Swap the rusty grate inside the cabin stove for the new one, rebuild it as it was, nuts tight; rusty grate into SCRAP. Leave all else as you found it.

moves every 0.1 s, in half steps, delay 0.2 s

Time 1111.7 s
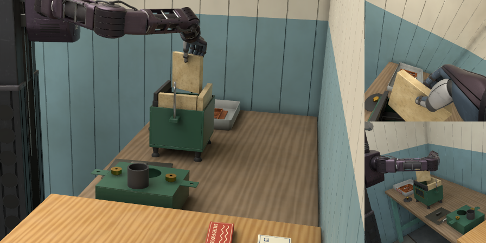C518 R507599720483594531552482583013t513525605i517552605m504550605r489547602l477547592e449559647

R501506512502476498500e522512526
R501506512502476498500e524508528
R501506512502476498500
R501506512502476498500t500527489i500484493
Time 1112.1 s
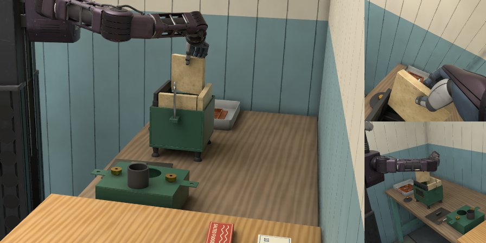C518 R508601722479593529536480591013t513525605i517552605m504550605r489546602l477547592e454562652

R501506512502474498500
R503506512502474498500
R501508514502476498500
R501514516502478498500
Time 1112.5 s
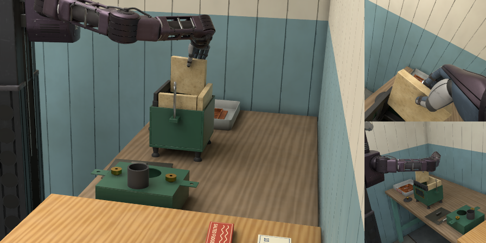C518 R508603724475593527520478596013t513525605i517551605m504550605r489547602l477547592e458565658

R503520516502482498500
R503532516504488498500
R503540518506496496500
R501544516506500498500
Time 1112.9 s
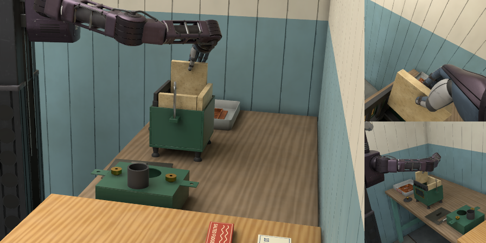C518 R509607726472593525506476597013t513525605i517551605m504549605r489547602l477547592e462567665

R501542514504500498500
R499538512
R497536512
R497532510498500500500
